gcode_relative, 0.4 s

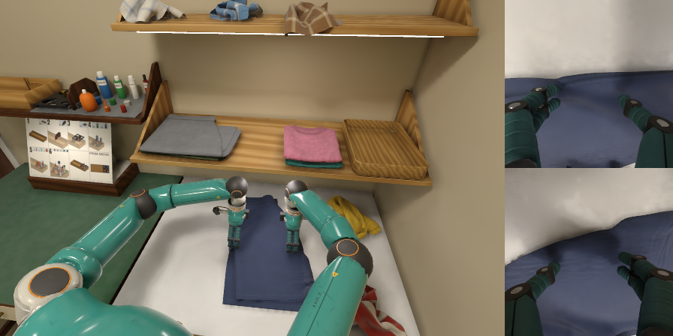R 630 -116 818, -1 0 -100, -93 -38 1, 85, tips 0 -51 146, 12 51 147, -12 50 147. L 558 69 830, 0 4 -100, 96 29 1, 85, tips 0 52 145, 12 -51 147, -12 -51 147. Base. Camera 26 -250 1601, 72 34 -60, 42 -91 -1

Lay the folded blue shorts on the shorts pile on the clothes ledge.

T1 G91 G1 X0.7 Y1.8 Z-8.2 A0.0 B0.0 C-0.7 S85.4
T2 G91 G1 X-2.9 Y0.0 Z-9.7 A-2.0 B0.2 C3.8 S85.9
